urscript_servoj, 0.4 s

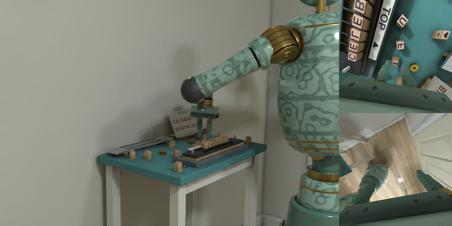R joints 42 88 -10 115 162 -150 90, 339 -458 342, 0 0 -100, 0 -100 0, 110. L joints 56 41 -68 104 96 -111 23, 442 201 53, 0 0 -100, 93 36 0, 30. Torso joints 348. Base. Camera -804 1380 438, 77 -61 -17, -62 -78 1
servoj([0.7254, 1.5333, -0.1695, 2.0049, 2.8220, -2.6266, 1.5651]) # right
rq_move(0) # right
servoj([0.9768, 0.7178, -1.1805, 1.8085, 1.6684, -1.9296, 0.4001]) # left
rq_move(186) # left
set_torso([0.348])
set_base([0.000, 0.000, 0.0000])

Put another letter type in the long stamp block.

servoj([0.9370, 0.7014, -1.1805, 1.7673, 1.6060, -1.8808, 0.3530]) # left
